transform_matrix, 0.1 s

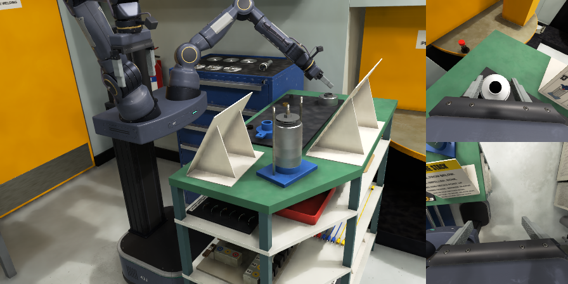R 343 -401 1217, 0 0 -100, 0 -100 0, 110. L 598 564 960, 63 37 -69, 51 -86 0, 62. Base. Camera 1067 -1106 1453, -52 75 -42, 84 54 -7
right matrix: 1.000 -0.001 -0.002 0.343 -0.001 -1.000 0.000 -0.401 -0.002 0.000 -1.000 1.217; gripper: 0.110
left matrix: 0.592 0.506 0.627 0.598 0.346 -0.862 0.370 0.564 0.728 -0.002 -0.686 0.960; gripper: 0.062
base: 0.000 0.000 0.000

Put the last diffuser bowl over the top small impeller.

right matrix: 1.000 -0.001 -0.001 0.343 -0.001 -1.000 0.001 -0.400 -0.001 -0.001 -1.000 1.217
left matrix: 0.586 0.506 0.632 0.598 0.346 -0.862 0.370 0.565 0.733 0.002 -0.681 0.949
